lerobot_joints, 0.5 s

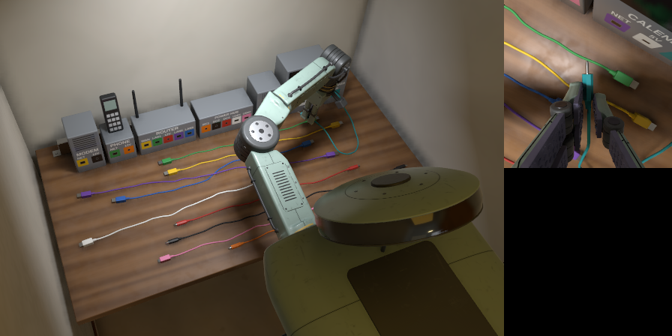R joints -10 105 95 75 -96 -90 -94, 793 -270 888, 14 8 -99, 48 -88 0, 10. Torso joints 619. Base. Camera -181 417 2123, 54 -28 -79, -39 -92 6
{"j1.pos": -9.5, "j2.pos": 104.8, "j3.pos": 94.8, "j4.pos": 75.3, "j5.pos": -96.3, "j6.pos": -89.8, "j7.pos": -93.5, "grip.pos": 9, "t1.pos": 618.9, "forward.pos": 0.0, "left.pos": 0.0, "turn_left.pos": 0.0}

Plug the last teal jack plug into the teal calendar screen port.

{"j1.pos": -1.2, "j2.pos": 100.6, "j3.pos": 94.4, "j4.pos": 63.6, "j5.pos": -92.5, "j6.pos": -86.9, "j7.pos": -66.9, "grip.pos": 0, "t1.pos": 619.8, "forward.pos": 0.2, "left.pos": 0.2, "turn_left.pos": 0.0}
